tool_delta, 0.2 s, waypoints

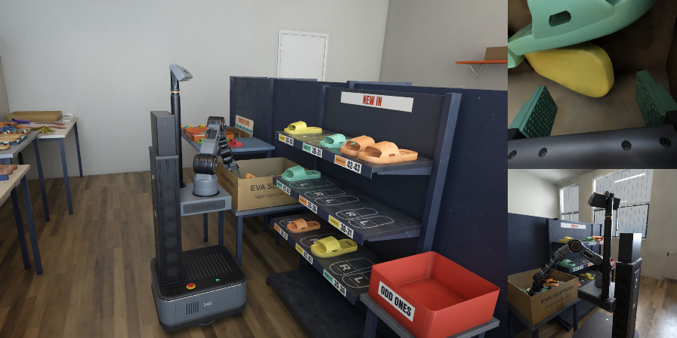R -141 702 2298, 26 94 22, -90 32 -29, 94. Base. Camera 1375, 1 27 96, 100 -3 0

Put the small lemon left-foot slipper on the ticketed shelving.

R500497511499502499500 B500500500
